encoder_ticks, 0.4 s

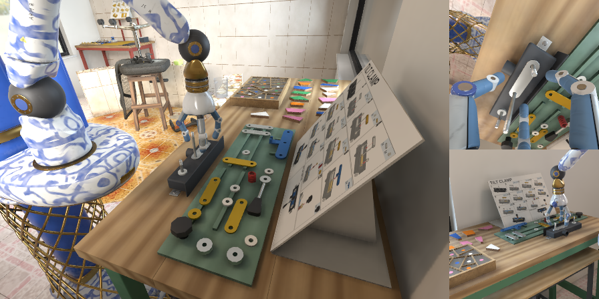R joints -16 21 11 117 -5 45 30, 408 169 919, -4 -2 -100, 100 1 -4, 77, tips 0 -45 146, 43 24 147, -39 22 147. Torso joints 521. Base. Camera 703 -356 1246, -34 79 -52, 93 36 -6
1863,2284,2175,3380,1987,2560,2392,77,0,-45,146,43,24,147,-39,22,147,521,0,0,2048

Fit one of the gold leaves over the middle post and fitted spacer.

1917,2341,2207,3222,1953,2662,2146,78,0,-46,146,41,23,146,-40,23,147,521,0,0,2048
